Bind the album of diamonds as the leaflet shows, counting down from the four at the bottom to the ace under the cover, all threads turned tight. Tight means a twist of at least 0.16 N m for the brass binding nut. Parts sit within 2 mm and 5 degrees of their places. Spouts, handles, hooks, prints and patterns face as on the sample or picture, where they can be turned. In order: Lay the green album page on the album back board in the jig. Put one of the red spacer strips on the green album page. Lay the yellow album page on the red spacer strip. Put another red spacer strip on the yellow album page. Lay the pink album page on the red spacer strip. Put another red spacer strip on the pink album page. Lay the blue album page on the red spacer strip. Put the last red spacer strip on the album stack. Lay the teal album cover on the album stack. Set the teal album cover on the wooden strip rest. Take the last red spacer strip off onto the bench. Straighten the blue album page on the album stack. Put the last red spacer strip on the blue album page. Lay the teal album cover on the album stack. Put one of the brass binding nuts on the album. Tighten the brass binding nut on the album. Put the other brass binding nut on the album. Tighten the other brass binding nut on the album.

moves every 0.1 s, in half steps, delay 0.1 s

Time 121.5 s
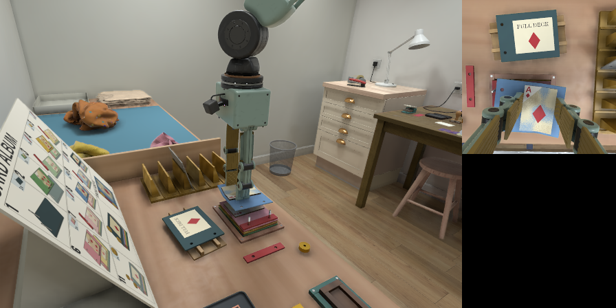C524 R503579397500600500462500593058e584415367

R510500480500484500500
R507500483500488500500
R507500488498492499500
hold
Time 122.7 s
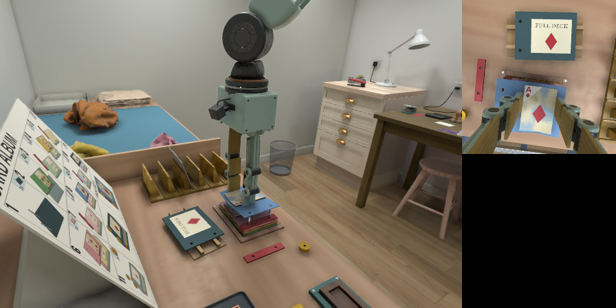C524 R505581392500600500453500588058e585413365

R500516500
R500516500
R500516500
R500516500
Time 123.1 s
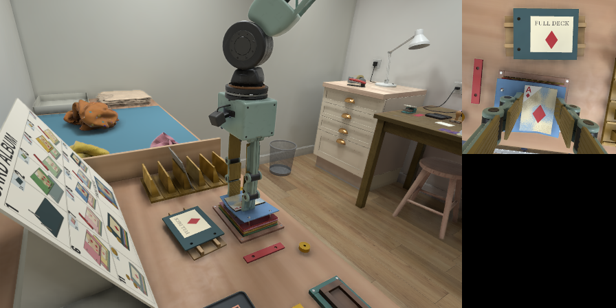C524 R505584392500600500454500589058e584415365

R500510500
R500504500
hold
hold
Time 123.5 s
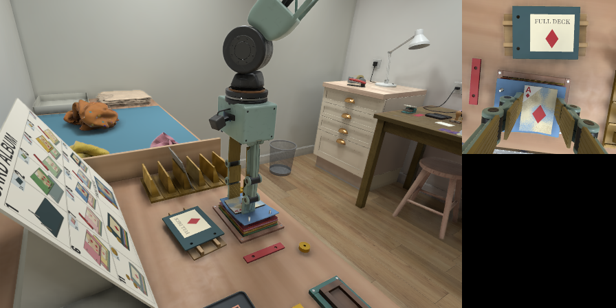C524 R505586392500600500454500589059e583417366

R500504500500500500508
hold
hold
hold
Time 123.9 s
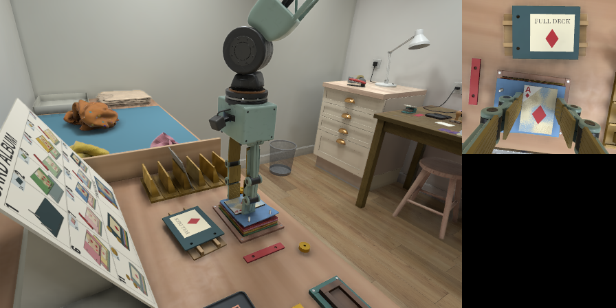C524 R505586392500600500454500589067e583417366

hold
R500498500
hold
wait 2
R500480500
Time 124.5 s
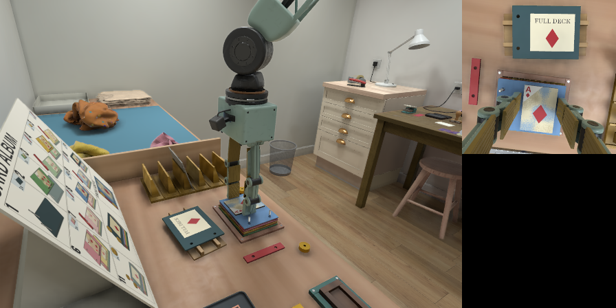C524 R505586392500600500454500589067e583417366

R500458497500500500460
R505444484500500500460
R512452467500500500460
R519474440500500500463
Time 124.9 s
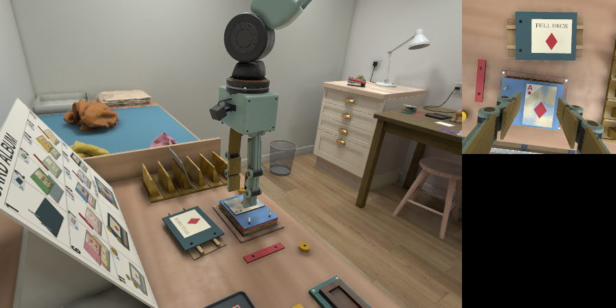C524 R506578390500600500454500589056e587410363

R527496418
R531516404
R533522400500498500500
R529526410
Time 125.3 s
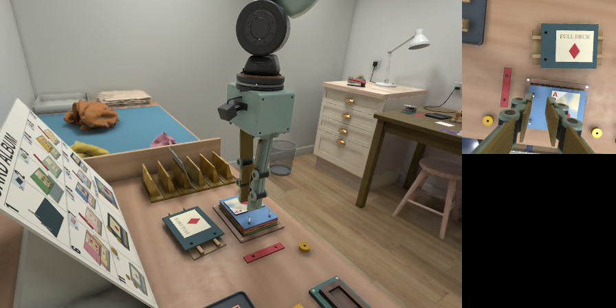C524 R510577376499600500454499589025e588405355

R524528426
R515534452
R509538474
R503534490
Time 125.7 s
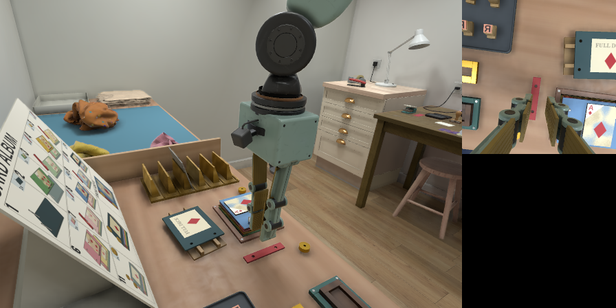C524 R515583361499600501453498588025e586404346

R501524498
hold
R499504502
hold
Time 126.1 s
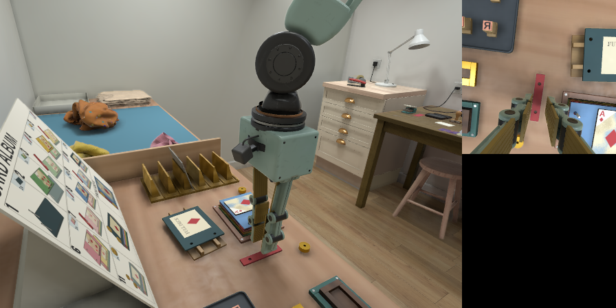C524 R516588359499600500453499588025e584407346

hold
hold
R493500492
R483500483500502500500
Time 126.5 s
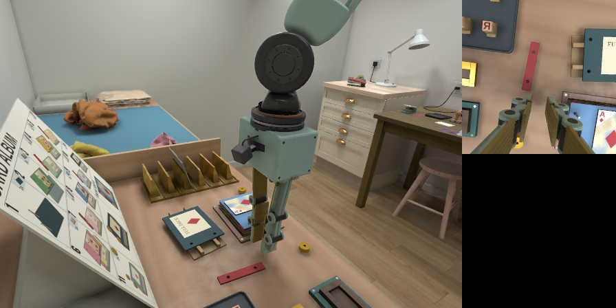C524 R516588359499600500453499588025e584408346

R469500465500504500500
R460500453500506500500
R455500450500508500500
R459500455500508500500
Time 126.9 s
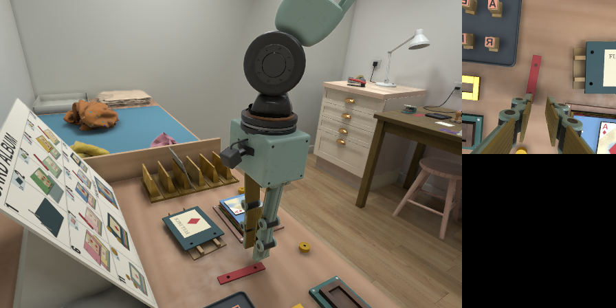C524 R509588352499600500456500590025e581411340

R471502469
R483502480499502502500
R491500491
hold
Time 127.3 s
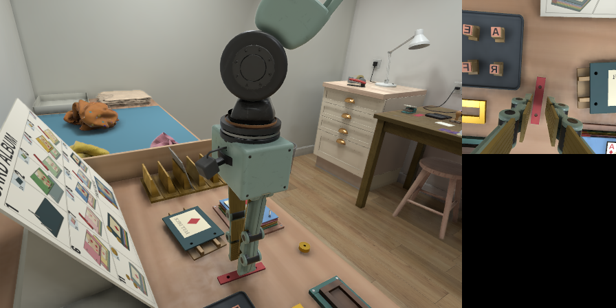C524 R504588346500600501459500591025e579413337

hold
hold
R500506500
R500514500
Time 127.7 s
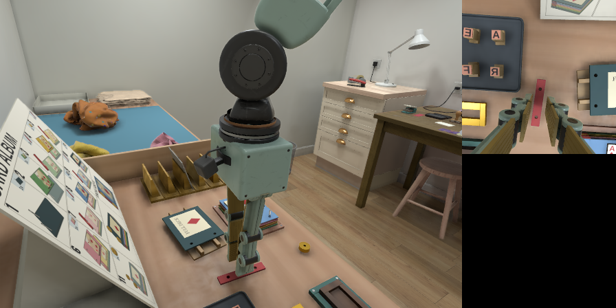C524 R503588346499600500459500591025e579413337

R500524500
R498528499
R498524499
R498516499
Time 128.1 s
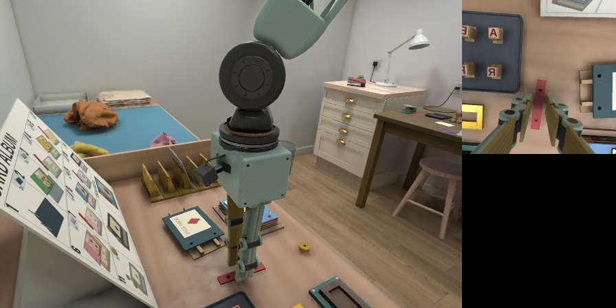C524 R503592346500600500459500591026e577416337

R500506500
hold
R500502500499500502488
hold
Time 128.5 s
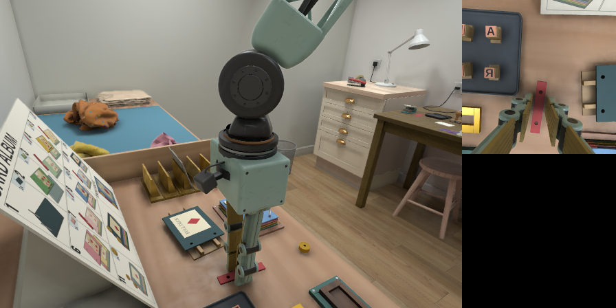C524 R503594346499600500459500591025e576417337

R500502500500500500500
hold
hold
hold
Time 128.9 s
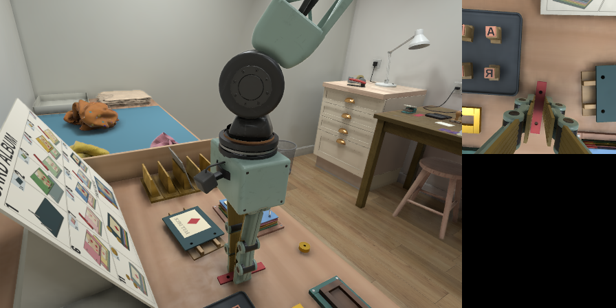C524 R503594346499600500459500591016e576417337

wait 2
R500476503
R502454507
R510438530500498500500
R520448554500496500500
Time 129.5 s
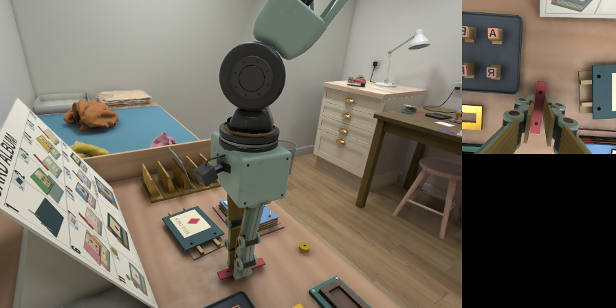C524 R503590346499600500459500591016e578414337

R529460583498494499500
R534470596498494499500
R536478603501494498500
R535480598501494498500
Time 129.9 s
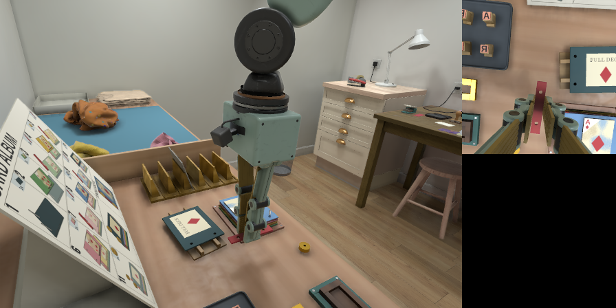C524 R508581361498600499456500590016e585406346

R527490574
R517500552501498498500
R508510523
R501510508
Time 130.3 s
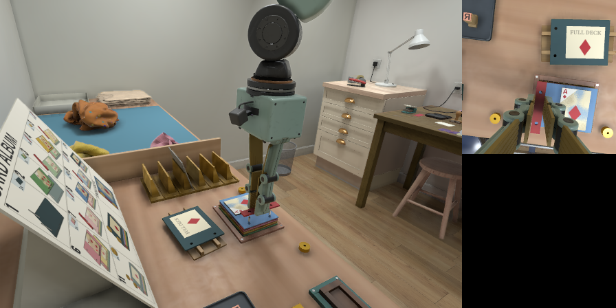C524 R514579377498600498453501588016e589404357

R498508499
hold
hold
hold
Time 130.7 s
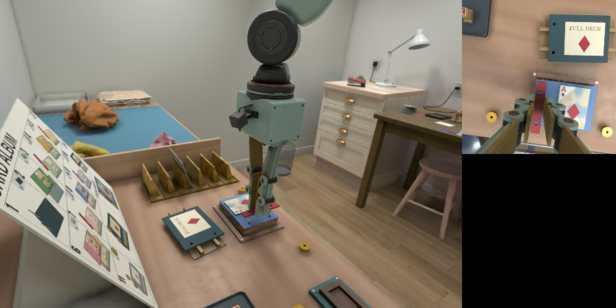C524 R514580378499600499453500588016e588405357

R500504500
R500506500
R500510500
R500512500
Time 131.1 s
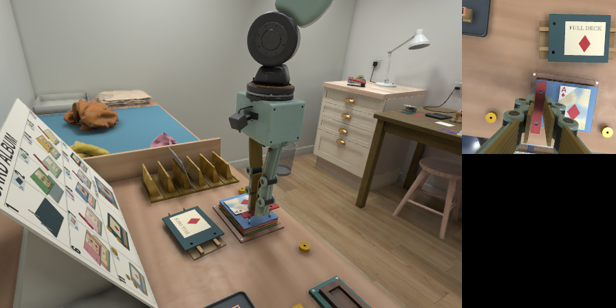C524 R514581378499600499453500588016e588406357

R500516500
R500516500
R500518500
R500518500
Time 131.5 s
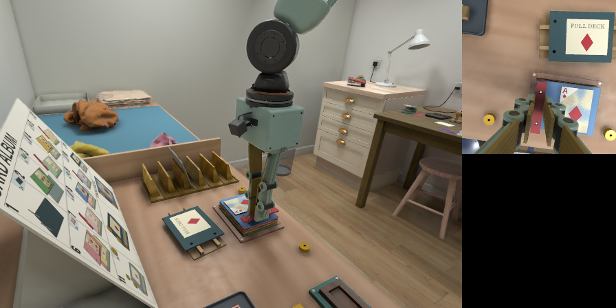C524 R514584378499600499453500588016e587407357

R500516500
R500510500
hold
hold
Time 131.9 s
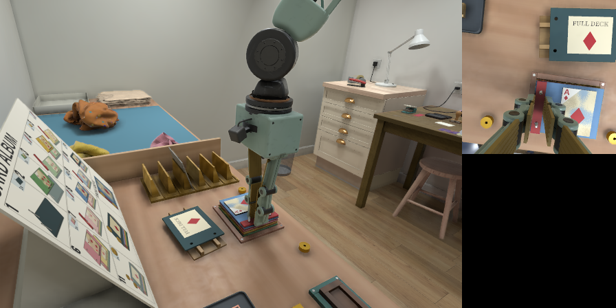C524 R514587378499600499453500588016e585409358

hold
R500500500500500500509
hold
hold
hold
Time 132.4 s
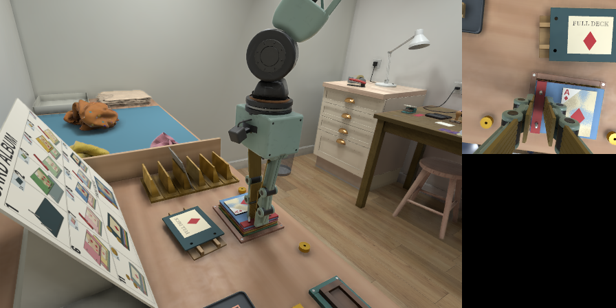C524 R514587378499600499453500588025e585410358

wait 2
R500478500
R496458499500498500540
R475450497500498500540
R451466492502496497540
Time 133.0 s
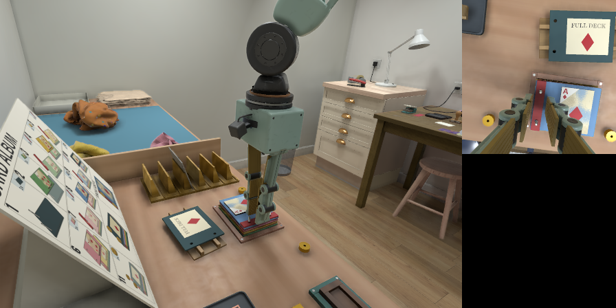C524 R514583378499600499452500588025e587407357

R425490485502494494540
R405504481505494494540
R394516480505494494540
R392518478505492494540
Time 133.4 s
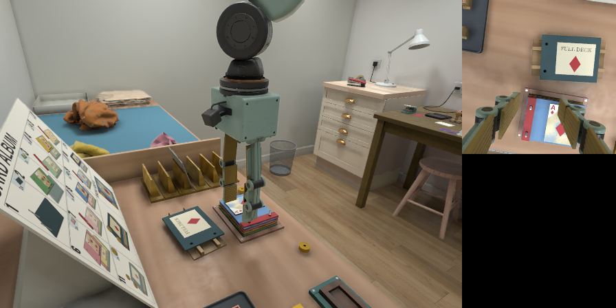C524 R501578375502600501449500586078e582413354

R393518481505492496540
R394520480504492498534
R403520481506492499500
R413522484504494501500
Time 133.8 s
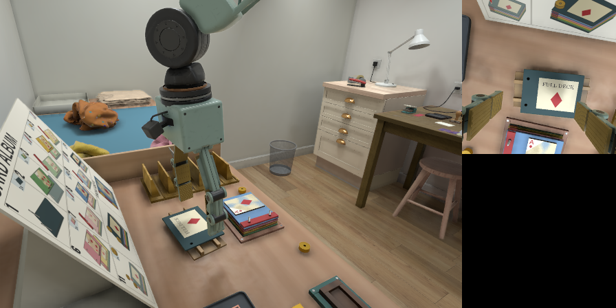C524 R479581371508600504445501584136e569433349

R444524489503496502500
R474524496
R493516500
hold
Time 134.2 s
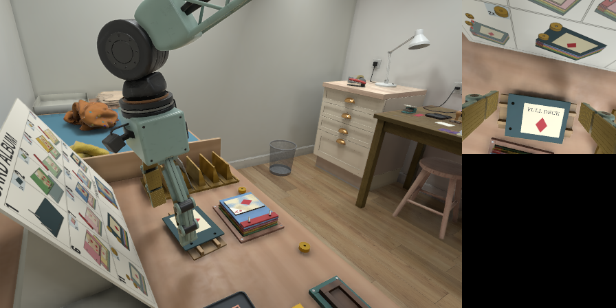C524 R467585369510599506443501582141e562448346

R498502499
hold
R500502500500500500500
hold
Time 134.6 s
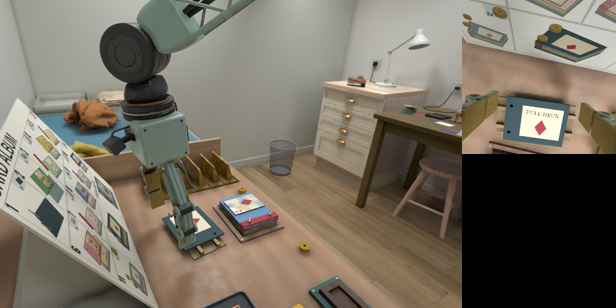C524 R466586369508599506442500582141e562447346

R500504500
R501506498
R501514498
R500522500
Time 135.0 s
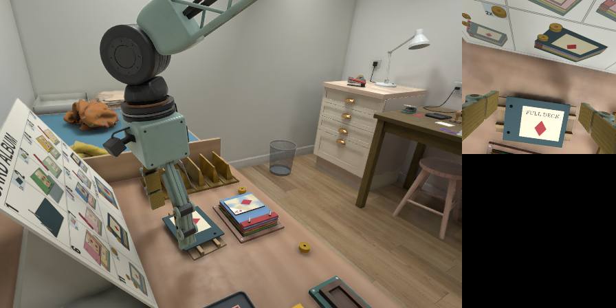C524 R466587369508599506442500582141e562447346

R500528500
R500526500
R500520500
R498514499
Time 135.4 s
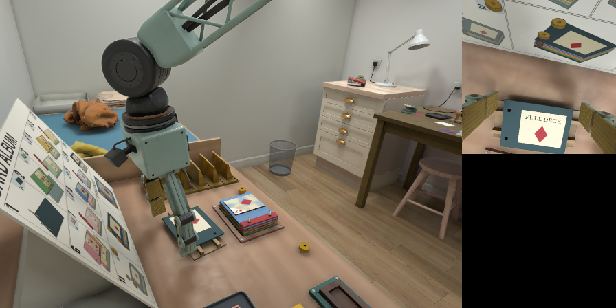C524 R467592369509599506442500582141e561451346

R500510500
hold
R500500500500502500481
R500500500
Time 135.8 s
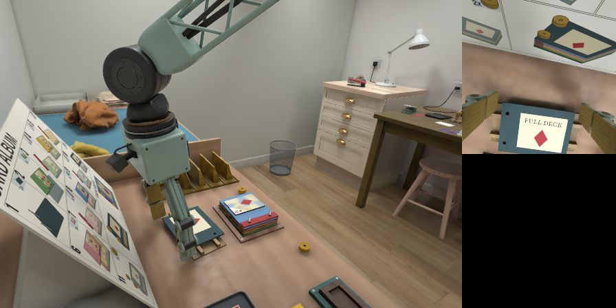C524 R467594369508599506442500582141e561452346

hold
hold
hold
hold
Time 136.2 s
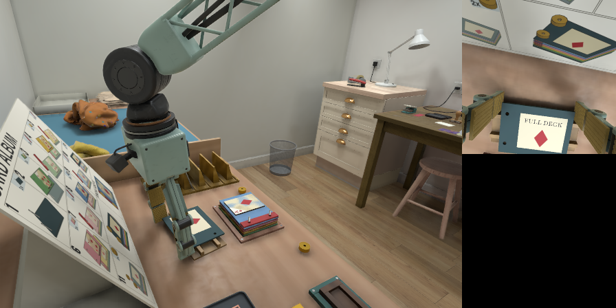C524 R467594369509599506443500582124e561452347

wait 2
R500490500
R502478501
R509454504
R520442510500502500500
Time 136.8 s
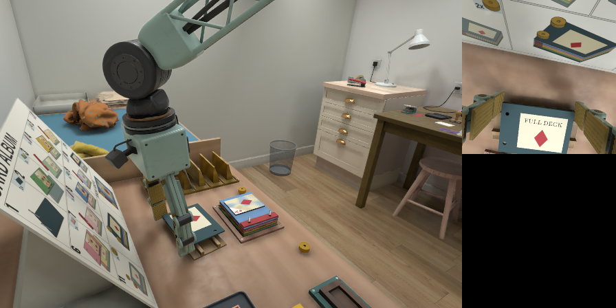C524 R467591369508599506443500582124e561450346

R544446522500504500500
R568464532501506498500
R587480541500508497500
R591484544498510499500
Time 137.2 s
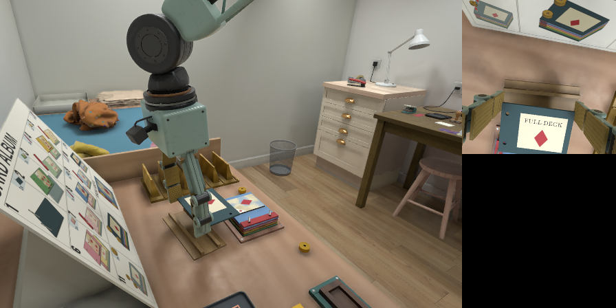C524 R477582374508599507446499584124e567437348

R591492544498510499500
R585494542500510497500
R564500531501508496500
R540508519
